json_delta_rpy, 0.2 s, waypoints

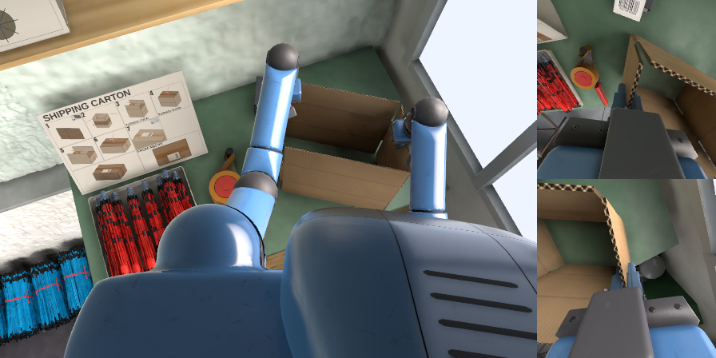R 607 -81 276, 15 4 -99, 29 -96 0, 7. L 607 254 278, -5 -2 -100, 30 -95 0, 7. Base. Camera -25 109 1416, 35 10 -93, 28 -96 0

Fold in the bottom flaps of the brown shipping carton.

{"right": {"position": {"x": 0.2, "y": 0.4, "z": -0.4}, "rotation": {"roll": 0.0, "pitch": 0.0, "yaw": -11.5}, "grip": 0.00}, "left": {"position": {"x": 1.4, "y": -3.9, "z": -1.4}, "rotation": {"roll": 0.0, "pitch": 0.0, "yaw": -11.5}, "grip": 0.00}}
